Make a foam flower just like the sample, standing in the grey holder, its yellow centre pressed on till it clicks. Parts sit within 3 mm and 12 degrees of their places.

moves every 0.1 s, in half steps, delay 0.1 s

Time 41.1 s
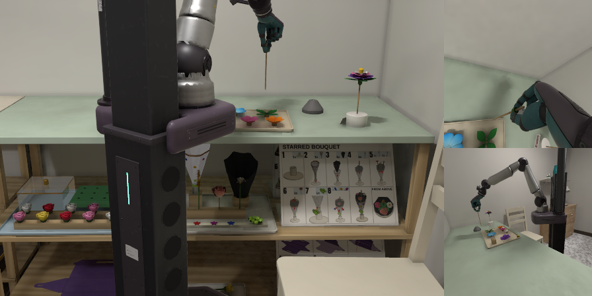C518 R544551708502600499554500584002t516535624i516559625m506545563r490543556l478542551e494465608

R636510516501510496500
R634512516501510498500
R631512517501510498500
R623514515501508498500
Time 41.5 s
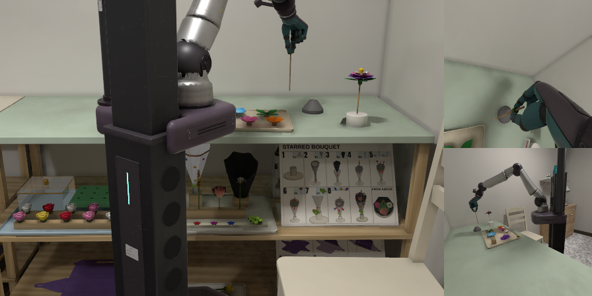C518 R566553711503600498559499581002t516535624i516559625m506545563r490543556l478542551e505472615

R607518514501506498500
R587518509
R561518507
R541516503
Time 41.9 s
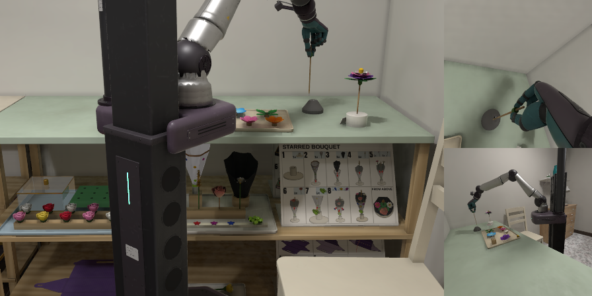C518 R584556713504600498561499579002t516535624i516559625m506545563r490543556l478542551e516481620

hold
R509504499
hold
hold
hold
